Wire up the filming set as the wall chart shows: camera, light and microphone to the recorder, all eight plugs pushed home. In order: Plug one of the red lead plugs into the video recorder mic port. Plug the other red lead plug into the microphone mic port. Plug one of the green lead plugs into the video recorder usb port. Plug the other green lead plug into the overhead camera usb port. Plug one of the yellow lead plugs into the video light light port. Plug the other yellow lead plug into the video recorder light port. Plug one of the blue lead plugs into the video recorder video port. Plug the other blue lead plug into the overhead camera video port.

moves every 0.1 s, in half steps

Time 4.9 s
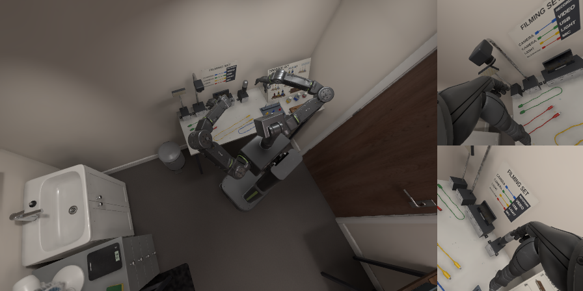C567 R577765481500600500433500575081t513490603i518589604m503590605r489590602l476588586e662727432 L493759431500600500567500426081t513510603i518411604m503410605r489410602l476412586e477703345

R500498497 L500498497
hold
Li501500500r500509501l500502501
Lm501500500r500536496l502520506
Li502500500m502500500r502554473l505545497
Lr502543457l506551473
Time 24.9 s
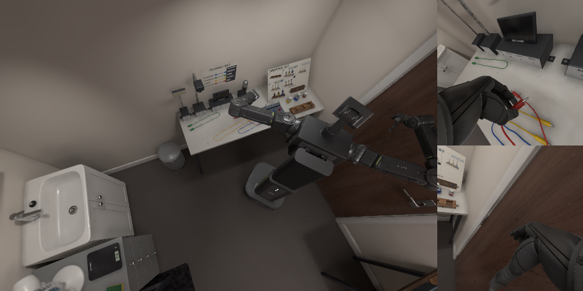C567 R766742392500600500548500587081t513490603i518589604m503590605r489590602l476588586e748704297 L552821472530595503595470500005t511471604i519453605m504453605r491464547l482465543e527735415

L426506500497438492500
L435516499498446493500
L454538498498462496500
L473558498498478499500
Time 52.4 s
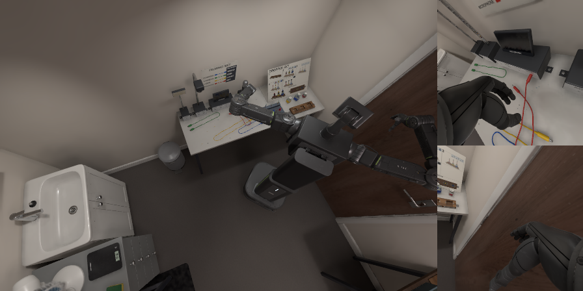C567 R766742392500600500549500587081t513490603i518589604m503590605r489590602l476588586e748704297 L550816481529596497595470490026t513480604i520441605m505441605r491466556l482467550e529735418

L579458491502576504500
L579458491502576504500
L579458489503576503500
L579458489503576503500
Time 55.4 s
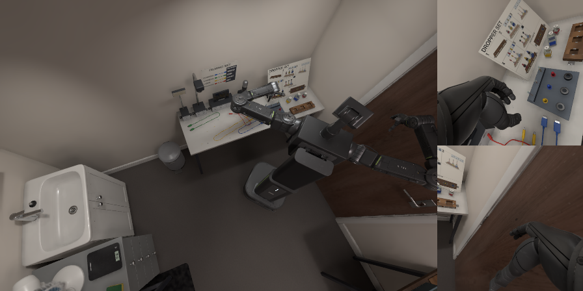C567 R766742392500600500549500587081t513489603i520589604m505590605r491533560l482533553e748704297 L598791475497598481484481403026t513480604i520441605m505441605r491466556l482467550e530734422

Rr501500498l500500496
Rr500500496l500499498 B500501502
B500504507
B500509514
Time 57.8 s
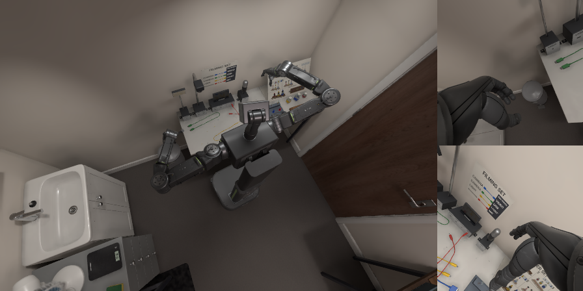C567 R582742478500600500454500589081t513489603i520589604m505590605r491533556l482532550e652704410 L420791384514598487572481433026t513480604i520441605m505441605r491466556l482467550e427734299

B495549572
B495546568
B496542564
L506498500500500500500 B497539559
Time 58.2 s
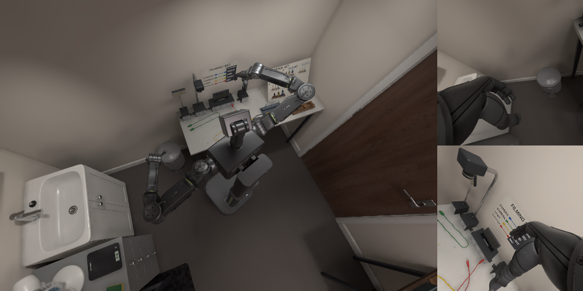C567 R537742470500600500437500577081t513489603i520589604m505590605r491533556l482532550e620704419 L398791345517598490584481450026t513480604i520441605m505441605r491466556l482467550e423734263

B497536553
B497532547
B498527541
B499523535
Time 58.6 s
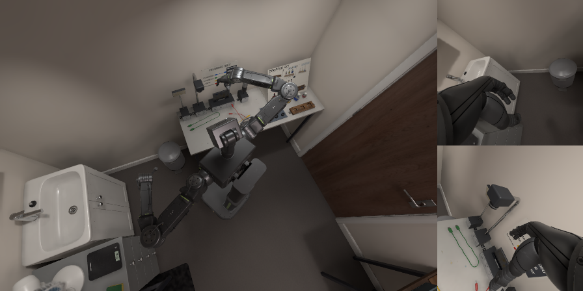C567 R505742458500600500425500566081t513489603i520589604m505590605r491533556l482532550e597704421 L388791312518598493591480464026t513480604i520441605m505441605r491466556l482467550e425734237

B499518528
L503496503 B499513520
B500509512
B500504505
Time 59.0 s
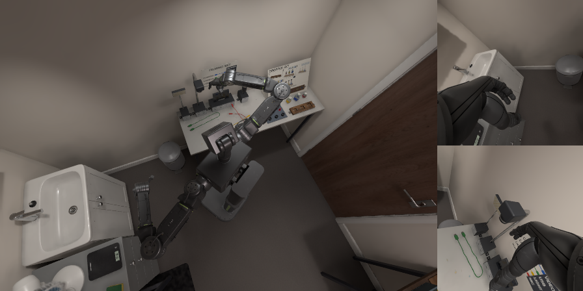C567 R494742454500600500422500562081t513489603i520589604m505590605r491533556l482532550e586704421 L385791301519598494593481469026t513480604i520441605m505441605r491466556l482467550e427734226

hold
hold
hold
hold
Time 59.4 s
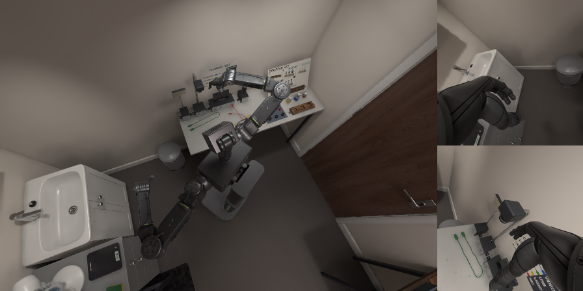C567 R495743454500600500422500562081t513489603i520589604m505590605r491533556l482532550e586704421 L386790302518598494593481469026t513480604i520441605m505441605r491466556l482467550e427734226

hold
R510522504499504502500t500502501i500495501m500498500
R521548513499508502500t500507501i500490501m500492500
R536578523497514503500t500511501i500486501m500488500
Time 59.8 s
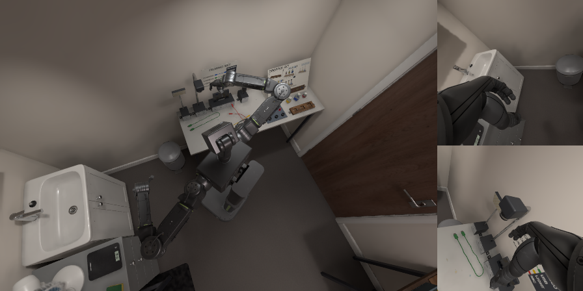C567 R496747455499600499423500564076t513494604i520581606m505584605r491533556l482532550e587705420 L385791301519598494593480469026t513480604i520441605m505441605r491466556l482467550e427734226

R543598530499518504500t500512501i500488500m500488500
R549618535498522506500t500512500i500489500m500488500
R555632537496524507500t500512500i500489500m500488500
R558642540495526506500t500511500i500494500m500488500
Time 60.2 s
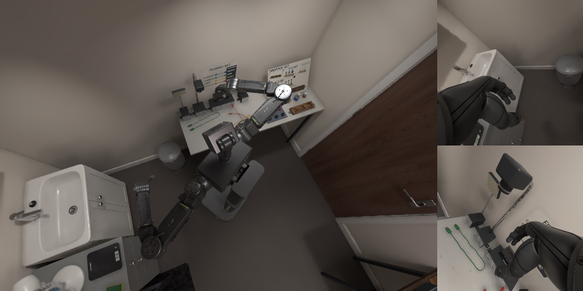C567 R504766461496600498431499573046t513509605i520566606m505569605r491533556l482532550e590707418 L386791301519598494593480469026t513480604i520441605m505441605r491466556l482467550e427734226

R562646541495526506500t500505500i500495500m500495500
R562648541496526505500t500503500i500497500m500495500
R562648541498526506500t500503500
R562648541498528506500t500501500m500499500
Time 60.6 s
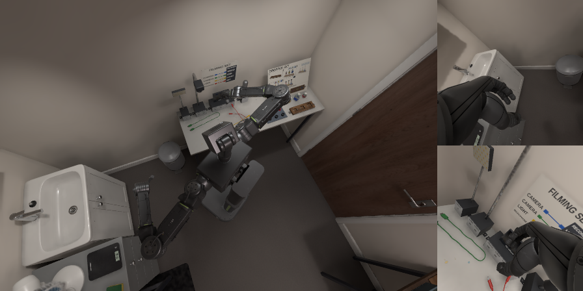C567 R513790469491600496443499582036t513514605i520563606m505563605r491533556l482532550e590711420 L385791301519598494593480469026t513480604i520441605m505441605r491466556l482467550e427734226

R562648541498528506500t500508499i500495499m500496499r500501499l501501499
R558644540496526505500t500502500i500499500m500499500r500501500l501500500
R557636538496524505500i500501500
R551626536497522503500
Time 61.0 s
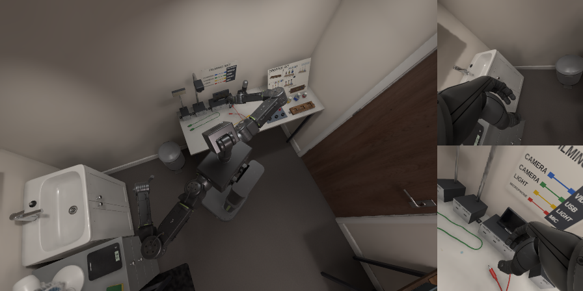C567 R521810475488599494454499589031t513517605i520561605m505561605r491534556l482533550e589722426 L386790301519598494593481469026t513480604i520441605m505441605r491466556l482467550e427734226

R548616533499522504500m500501500
R542602528499520504500
R537590527499518504500
R531576522499514502500
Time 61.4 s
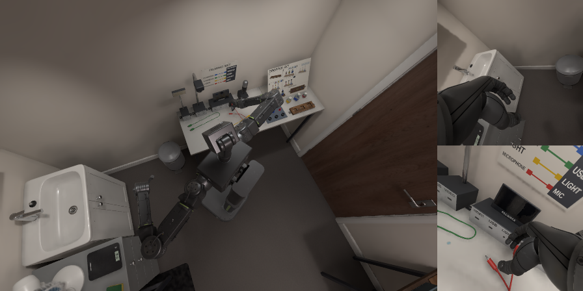C567 R528828480484599494464500593033t513517605i520562605m505562605r491534556l482532550e587732430 L386790301519598494593481469026t513480604i520441605m505441605r491466556l482467550e427734226

R527562518499512502500
R516540512
hold
R504506501
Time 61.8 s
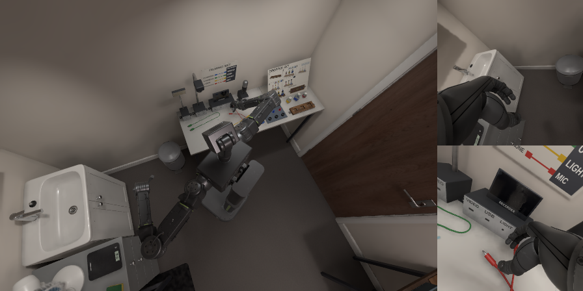C567 R531836482483598494469500595033t513516605i520562605m505562605r491534556l482532550e584737432 L386791301518598494593481469026t513480604i520441605m505441605r491466556l482467550e427734226

hold
hold
hold
R497508497500506497500t500506500i500495500m500495500
R494518495502514494500
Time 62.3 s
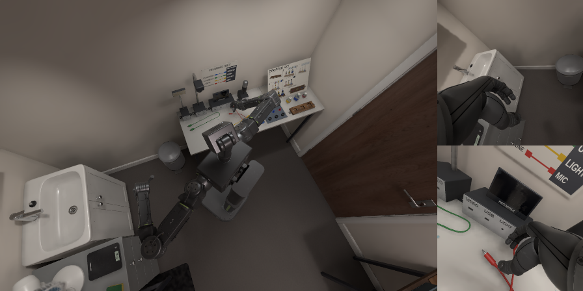C567 R531836482483598495469500595033t513517605i520562605m505562605r491534556l482532550e584737432 L386791301518598494593481469026t513480604i520441605m505441605r491466556l482467550e427734226

R491526492502520491500t500506500i500495500m500495500
R488530490502524491500t500505499m500498499
R489534491502524491500t501514496i499493498m500494498r500500498l500500498
R489538491504522493500t500502499i500498499m500499499r500499500l500500499
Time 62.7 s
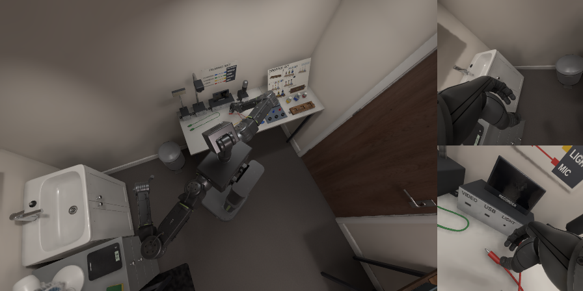C567 R530841481488599497481500598016t513527604i520555605m505555604r491534555l482532550e581740435 L386791301518598494593481469026t513480604i520441605m505441605r491466556l482467550e427734226

R494540492502516494500t501507498i500495499m500496499r500500498l500501499
R498542496t499493502i501502501m500502501r500500501l500500501
R500538497
R500532497
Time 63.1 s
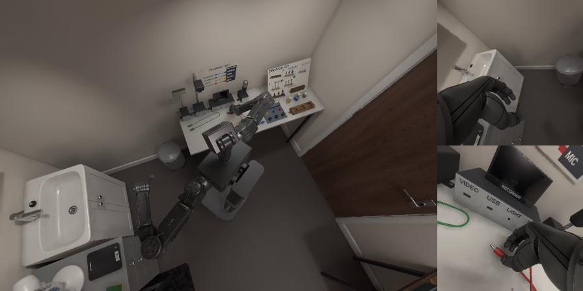C567 R529848481490599499488500599016t513526604i520554605m505555604r491534555l482533550e577745437 L385791301518598494593481469026t513480604i520441605m505441605r491466556l482467550e427734226

R501520498
hold
hold
Rm500500501
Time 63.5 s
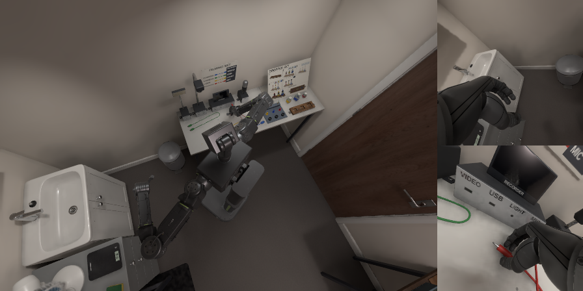C567 R529851481490599499488500599019t512524604i520555605m505555605r491534556l482533550e575747438 L386791301518598494593481469026t513480604i520441605m505441605r491466556l482467550e427734226

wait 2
Rt500505500i500496500m500496500
Rm500495500
Rt500505500i500495500
Rt500505500i500495500m500496500
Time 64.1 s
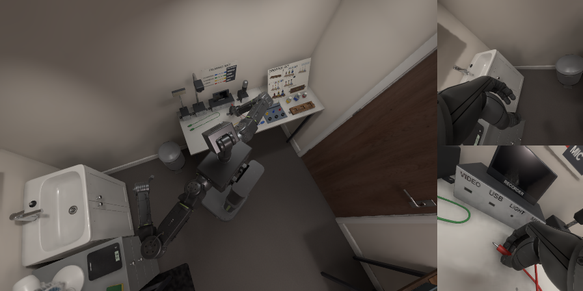C567 R529851481490600499488500599011t512527605i520551605m505552605r491534556l482533550e575747438 L385791301519598494593480469026t513480604i520441605m505441605r491466556l482467550e427734226

Rt500503500i500495500m500496500
Rt500500499i499500500m500496501
Rt501509497i499496498m500498499r500500499l500500499
Rt502518493i498492497m500495497r500500497l501500498
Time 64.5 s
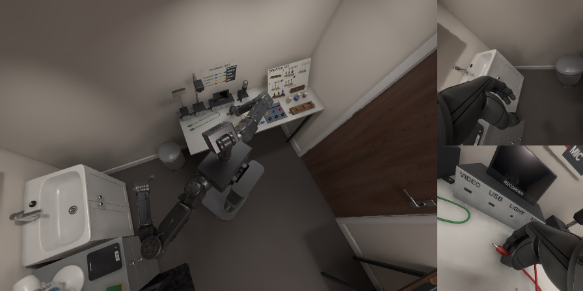C567 R529850481490600499488499599009t512528605i520549606m505549606r491534556l482533550e575747438 L385791301519598494593481469026t513480604i520441605m505441605r491466556l482467550e427734226

Rt503525490i498489496m499491495
Rt503522491i498489496l501501498
Rr500500498l501500498
R501502498m500490495r500500498
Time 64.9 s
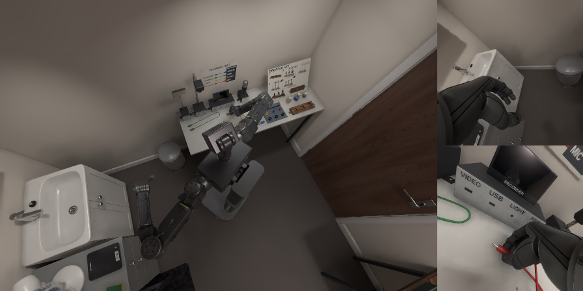C567 R529851481490599499488500599006t512530604i520549605m505549605r492534553l483533547e575747438 L385791301519598494593481469026t513480604i520441605m505441605r491466556l482467550e427734226

Rr500500498l500500498
hold
R501504498r500500498l500500498
hold
Rr500501498l500501498
hold
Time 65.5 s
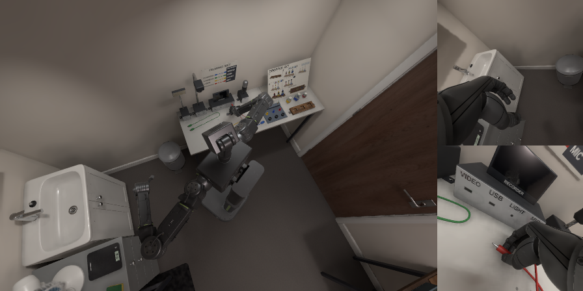C567 R529851481490599499488499599006t512530604i520549605m506549605r492534549l482534544e575747438 L385791301519598494593481469026t513480604i520441605m505441605r491466556l482467550e427734226

R501500498
R501494498r500501499l500501499
R501486498
R501478498
R501466498
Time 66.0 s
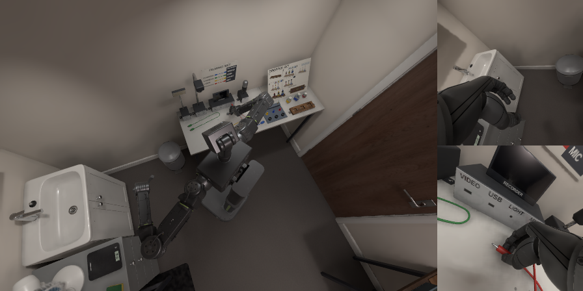C567 R529849481490600499488500599006t512530604i520549605m506549605r492535548l482535543e576746437 L385791302519598494593480469026t513480604i520441605m505441605r491466556l482467550e427734226

R500454497r500501499
R492450491500500497500
R477456478501500493500
R456464462500500487500
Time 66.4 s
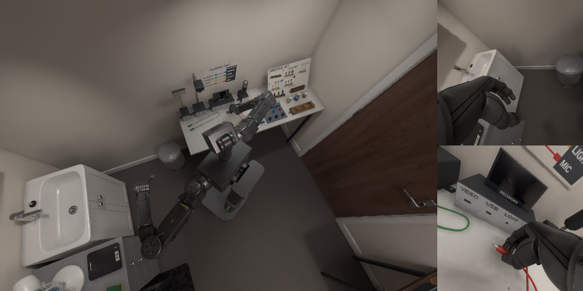C567 R528842480491600499489500599006t512530604i520549605m506549605r492536547l482535543e579742436 L386790301518598494593481469026t513480604i520441605m505441605r491466556l482467550e427734226

R435470449502502483500
R415474439501504477500
R397480432501506477500
R384484429500508479500e416550539
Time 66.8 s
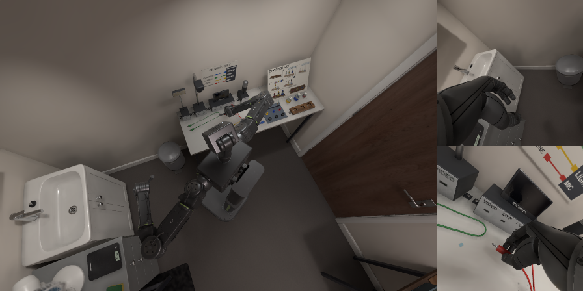C567 R516838471502600501491500600006t512530604i520549605m506549605r492536547l482535543e574745438 L386791301518598494593481469026t513480604i520441605m505441605r491466556l482467550e427734226

R381488429500508484500e401554538
R386488433501508490500e402546534
R393488437500508497500e408540526
R405488442499508504500e411522523
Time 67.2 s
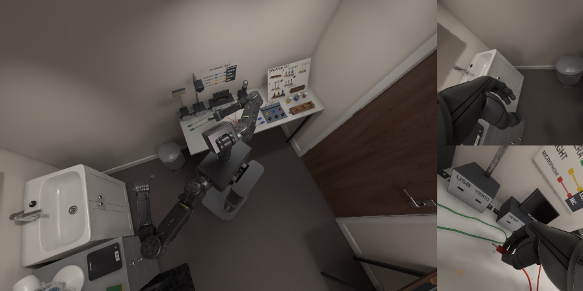C567 R499836461509600500495500600006t512530604i520549605m506549605r492536547l482535543e559753444 L385791301519598494593480469026t513480604i520441605m505441605r491466556l482467550e427734226

R414490447499508510500e412506522
R426492454500506513500e415488522
R433492461501504514500e421480518
R451492471501504511500e436480513
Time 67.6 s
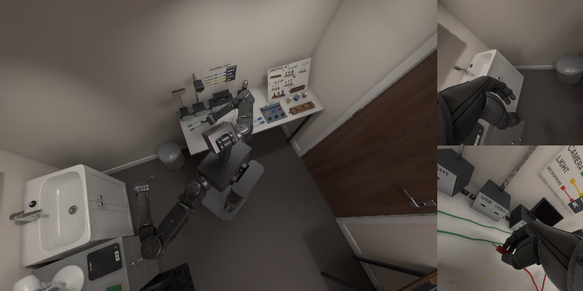C567 R484835452503600500499500600006t512530604i520549605m506549605r492536547l482535543e546753447 L385791301518598494593481469026t513480604i520441605m505441605r491466556l482467550e427734226

R470494482
hold
hold
hold
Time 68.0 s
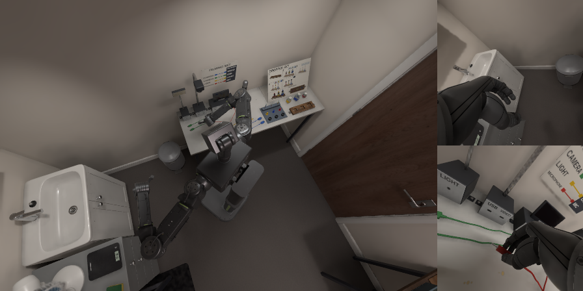C567 R480834450500600500500500600006t512530604i520549605m506549605r492536547l482535543e541751448 L385791301519598494593480469026t513480604i520441605m505441605r491466556l482467550e427734226

hold
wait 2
R504500498
hold
R504498498
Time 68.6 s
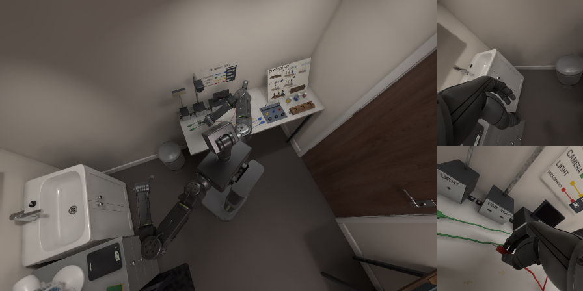C567 R480834450500600500500500600006t512530604i520549605m506549605r492536547l482535543e541751448 L385791301519598494593480469026t513480604i520441605m505441605r491466556l482467550e427734226

hold
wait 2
R525496511499508504500
R550492522499518510500
R581488535497528516500
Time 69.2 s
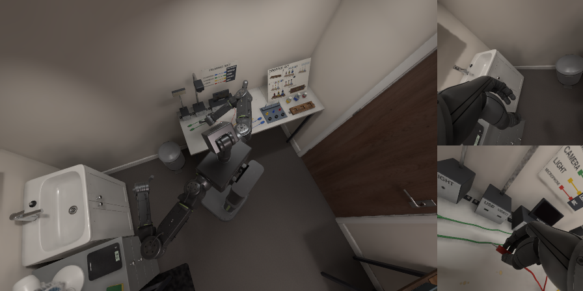C567 R482834450499600500502500600006t512530604i520549605m506549605r492536547l482535543e545751448 L385791301519598494593480469026t513480604i520441605m505441605r491466556l482467550e427734226

R601484542497536519500
R619482552497544521500
R632478559499550523500
R642478562500554521500
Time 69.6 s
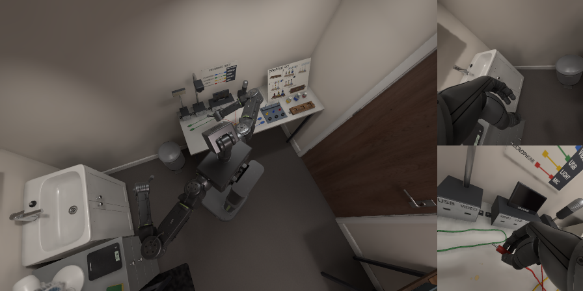C567 R500831459486599500526504596006t512530604i520549605m506549605r492536547l482535543e563746444 L386791301519598494593481469026t513480604i520441605m505441605r491466556l482467550e427734226

R646478563500556518500
R648482562498556514500
R649488557498558511500
R651498552496558507500
